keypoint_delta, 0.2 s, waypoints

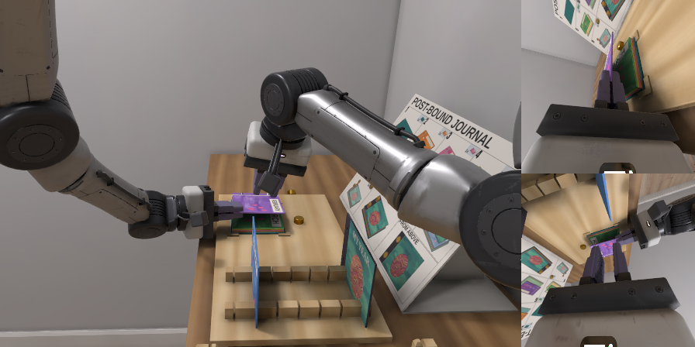R 18 281 648, -19 92 34, -98 -18 -7, 18. L -39 396 775, 94 7 32, -1 99 -17, 2. Base. Camera 452, 1 38 93, 100 -3 0

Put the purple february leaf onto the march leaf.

R477509449527498502525506502 L500502501500520495500480501 B501500500
